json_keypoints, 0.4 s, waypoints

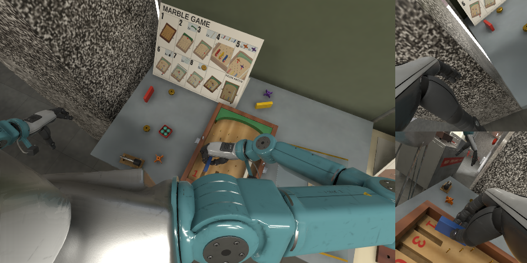R 231 -272 94, -8 28 -96, 47 86 21, 7, tips 15 37 125, 21 58 126, 4 59 125. L 371 241 127, 0 0 -100, -95 32 0, 96, tips 15 12 123, 21 -106 124, 4 -106 125. Base. Camera 41 -207 808, 39 -4 -92, -8 -100 1
{"right": {"points": [240.9, -305.9, 208.7, 224.8, -283.6, 91.2, 237.3, -260.7, 96.9], "thumb": [14.7, 36.5, 124.6], "index": [21.0, 57.7, 125.9], "middle": [4.1, 58.6, 125.4]}, "left": {"points": [371.1, 241.2, 247.1, 316.1, 259.5, 127.1, 426.0, 222.3, 127.2], "thumb": [15.2, 12.0, 123.1], "index": [21.2, -105.6, 124.2], "middle": [4.1, -106.2, 125.3]}, "base": [0.0, 0.0, 0.000]}

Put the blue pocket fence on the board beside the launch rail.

{"right": {"points": [183.1, -352.4, 201.3, 171.0, -325.0, 84.7, 180.4, -308.0, 89.4], "thumb": [16.8, 55.9, 117.3], "index": [20.1, 44.1, 120.9], "middle": [4.6, 52.3, 122.6]}, "left": {"points": [371.3, 241.1, 247.3, 316.4, 259.5, 127.3, 426.3, 222.3, 127.3]}, "base": [-0.2, 0.1, 0.000]}
